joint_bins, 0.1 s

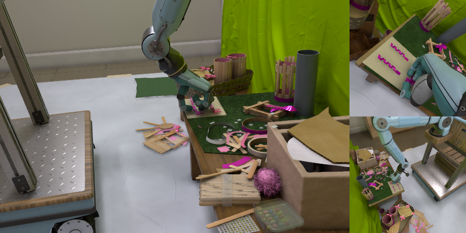R joints 12 79 6 126 -2 -58 -13, 682 -72 -1, -5 -1 -100, 100 2 -5, 7, tips 18 31 106, 18 63 108, 7 43 74, -10 40 66, -21 39 60. Torso joints 323. Camera 429 -1150 458, 16 91 -39, 98 -20 -5

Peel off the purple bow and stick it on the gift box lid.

128 128 128 128 128 128 128 10 128 130 127 128 126 127 128 128 126 128 128 127 128 128 126 128
